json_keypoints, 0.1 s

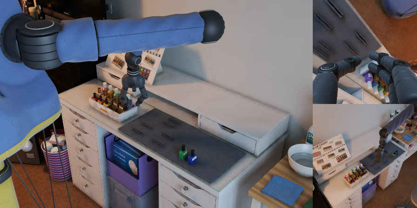R 641 -140 178, 10 12 -99, -58 81 4, 16, tips 0 -20 177, 15 18 178, -15 19 178. Base. Camera -639 -1132 1136, 71 48 -51, 55 -83 -1
{"arm": {"points": [629.1, -153.9, 296.9, 651.7, -154.5, 177.7, 630.9, -125.3, 179.0], "thumb": [0.0, -19.9, 176.6], "index": [15.2, 18.2, 177.8], "middle": [-15.2, 18.8, 177.9]}, "base": [0.0, 0.0, 0.000]}

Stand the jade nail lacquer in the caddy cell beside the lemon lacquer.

{"arm": {"points": [623.2, -207.8, 294.5, 645.5, -205.0, 175.3, 621.0, -179.1, 176.7], "thumb": [0.0, -19.3, 176.5], "index": [15.2, 17.4, 178.0], "middle": [-15.2, 18.7, 178.0]}}
